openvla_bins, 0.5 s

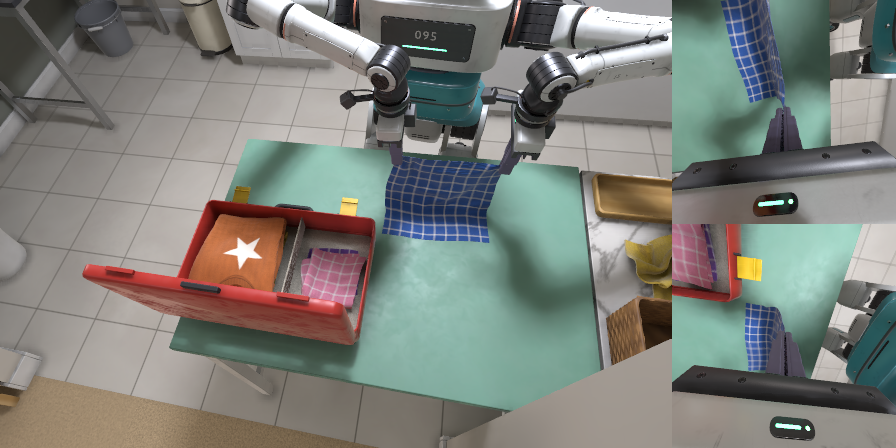R 140 -152 962, 18 47 87, 19 -88 44, 2. L 371 -124 921, 7 45 89, 18 -88 43, 2. Base. Camera 932, -9 -50 -86

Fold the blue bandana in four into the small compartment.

137 114 164 138 130 126 0 136 114 164 138 128 126 1 128 128 128
